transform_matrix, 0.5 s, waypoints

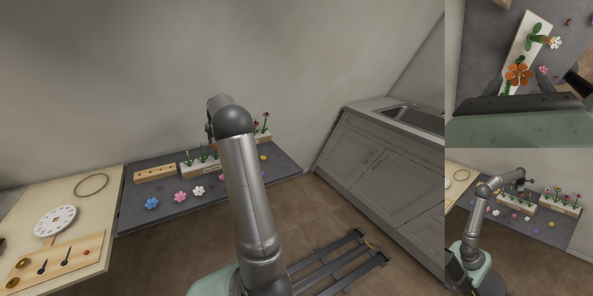R 628 -74 165, 1 0 -100, -86 -50 -1, 72. Base. Camera 13 120 665, 73 -27 -63, -35 -94 0
matrix: 0.505 -0.863 0.008 0.628 -0.863 -0.505 0.004 -0.074 0.001 -0.009 -1.000 0.165; gripper: 0.072
base: 0.000 0.000 0.000

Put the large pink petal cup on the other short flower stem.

matrix: 0.495 -0.869 0.001 0.553 -0.869 -0.495 0.002 -0.026 -0.001 -0.002 -1.000 0.181; gripper: 0.075
base: 0.000 -0.001 0.000
